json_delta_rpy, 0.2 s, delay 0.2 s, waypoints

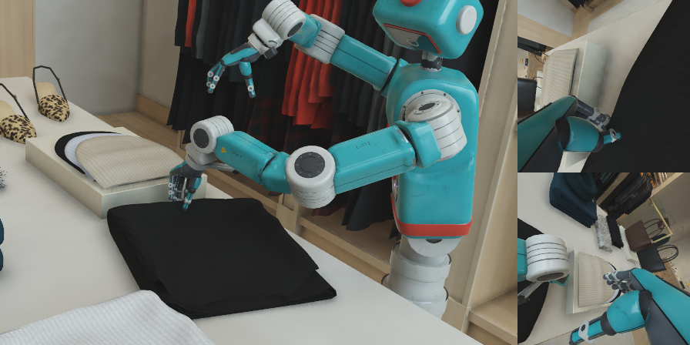R 414 36 252, 0 0 -100, 100 0 0, 63, tips 10 -8 81, 14 69 82, 3 70 83, -8 70 80, -19 69 68. L 478 83 36, 12 29 -95, -48 86 20, 2, tips 10 -21 83, 14 -33 83, 3 -33 83, -9 -30 81, -18 -30 72. Camera 293 1312 580, 4 -94 -35, -99 -8 11

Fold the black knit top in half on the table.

{"right": {"position": {"x": -0.5, "y": 0.6, "z": 0.2}, "rotation": {"roll": 0.0, "pitch": -0.1, "yaw": 0.0}}, "left": {"position": {"x": -8.7, "y": 15.6, "z": 40.4}, "rotation": {"roll": 0.2, "pitch": 0.2, "yaw": -0.2}, "grip": 0.00, "thumb": {"thumb_x": 2.0, "thumb_y": -20.8, "thumb_z": -7.8}, "index": {"index_x": -0.6, "index_y": 10.7, "index_z": -4.2}, "middle": {"middle_x": 0.5, "middle_y": 4.5, "middle_z": -2.1}, "ring": {"ring_x": 0.4, "ring_y": 1.2, "ring_z": -0.5}, "little": {"little_x": -0.1, "little_y": 0.2, "little_z": 0.1}}}
